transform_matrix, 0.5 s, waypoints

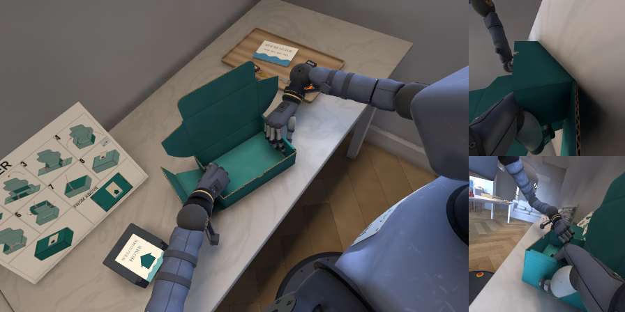R 471 -99 40, -45 33 -83, -1 93 37, 6, tips 14 33 125, 21 54 126, 4 52 124, -12 53 121, -29 53 109. L 540 132 39, 83 -4 -56, 5 100 0, 0, tips 19 -36 108, 20 -49 107, 6 -46 62, -10 -43 56, -22 -42 51. Base. Camera 88 238 811, 50 -22 -84, -58 -81 -13
right matrix: -0.893 -0.010 -0.450 0.471 -0.176 0.927 0.330 -0.099 0.414 0.374 -0.830 0.040; gripper: 0.006; thumb: 0.014 0.033 0.125; index: 0.021 0.054 0.126; middle: 0.004 0.052 0.124; ring: -0.012 0.053 0.121; little: -0.029 0.053 0.109
left matrix: -0.557 0.050 0.829 0.540 0.029 0.999 -0.040 0.132 -0.830 0.001 -0.558 0.039; gripper: 0.000; thumb: 0.019 -0.036 0.108; index: 0.020 -0.049 0.107; middle: 0.006 -0.046 0.062; ring: -0.010 -0.043 0.056; little: -0.022 -0.042 0.051
base: 0.000 0.000 0.000

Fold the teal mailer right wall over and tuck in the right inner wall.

right matrix: -0.870 0.025 -0.492 0.465 -0.163 0.928 0.335 -0.102 0.465 0.372 -0.804 0.014; gripper: 0.000; thumb: 0.016 0.046 0.122; index: 0.020 0.048 0.124; middle: 0.004 0.051 0.124; ring: -0.012 0.052 0.121; little: -0.027 0.052 0.109
left matrix: -0.541 0.050 0.839 0.541 0.028 0.999 -0.042 0.133 -0.841 0.001 -0.542 0.031; thumb: 0.022 -0.060 0.091; index: 0.024 -0.032 0.092; middle: 0.006 -0.045 0.063; ring: -0.010 -0.043 0.055; little: -0.021 -0.041 0.052
